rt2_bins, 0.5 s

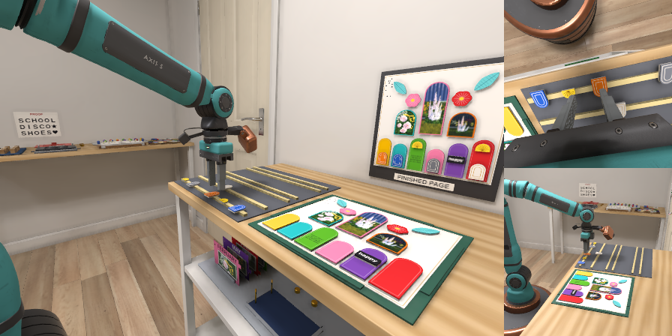R 478 -168 51, -1 0 -100, 57 82 -1, 42. Base. Camera -111 -457 249, 93 29 -23, 30 -95 1

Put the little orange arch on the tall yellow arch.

0 131 134 127 128 128 128 157 128 128 128
